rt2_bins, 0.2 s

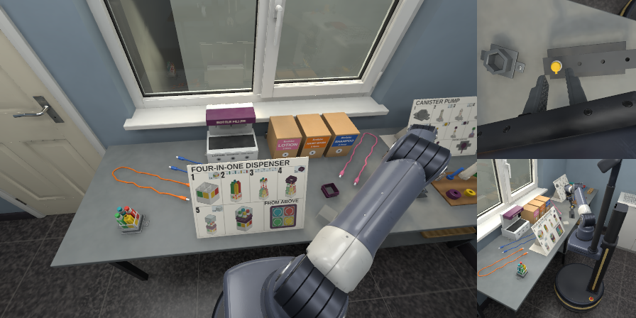R 395 -563 113, -27 -18 -95, -54 84 0, 28. Base. Head -6 49. Camera 19 143 774, 66 -7 -75, -10 -99 0

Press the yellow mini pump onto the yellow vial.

0 124 126 115 126 128 126 191 128 128 128 128 128
